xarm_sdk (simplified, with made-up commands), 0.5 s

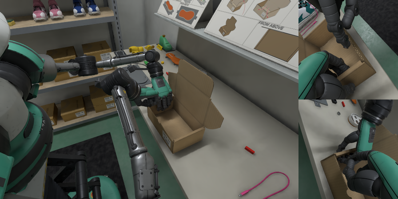R 447 42 952, 14 -14 -98, 79 61 2, 0, tips 33 78 95, 30 99 125, 5 40 64, -10 38 59, -22 38 54. L 528 123 884, -1 8 -100, -1 100 8, 9, tips 15 -43 124, 21 -67 125, 5 -66 125, -13 -65 121, -27 -63 109. Base. Camera 305 -367 1371, 27 72 -64, 92 -38 -4
right.set_servo_cartesian([446.6, 42.1, 951.8, 178.8, 11.4, 127.2])
right.set_gripper_position(0)
right.move_thumb(33.0, 78.0, 94.7)
right.move_index(29.9, 98.8, 125.1)
right.move_middle(5.2, 40.3, 64.1)
right.move_ring(-10.1, 37.8, 59.1)
right.move_little(-22.2, 37.5, 54.4)
left.set_servo_cartesian([528.2, 122.9, 884.5, 175.4, -0.7, -179.6])
left.set_gripper_position(80)
left.move_thumb(15.0, -42.5, 123.5)
left.move_index(21.4, -66.8, 125.5)
left.move_middle(4.6, -66.4, 124.8)
left.move_ring(-12.8, -65.1, 120.6)
left.move_little(-27.4, -62.9, 109.4)
base.move(0.0, 0.0, 0.0)

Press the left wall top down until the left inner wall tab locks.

right.set_servo_cartesian([473.2, -64.7, 987.1, 184.1, 6.7, 136.1])
right.move_thumb(33.0, 77.8, 94.8)
right.move_index(29.1, 110.2, 120.9)
right.move_middle(5.2, 39.7, 64.3)
right.move_ring(-10.1, 37.9, 59.0)
right.move_little(-22.8, 37.5, 55.1)
left.set_servo_cartesian([527.8, 121.6, 916.0, 175.3, -0.7, -179.6])
left.set_gripper_position(407)
left.move_thumb(14.9, -19.1, 124.6)
left.move_index(21.4, -79.3, 125.5)
left.move_middle(4.6, -80.2, 125.9)
left.move_ring(-12.9, -80.1, 121.8)
left.move_little(-27.4, -77.5, 109.4)
base.move(0.1, 0.0, 0.0)
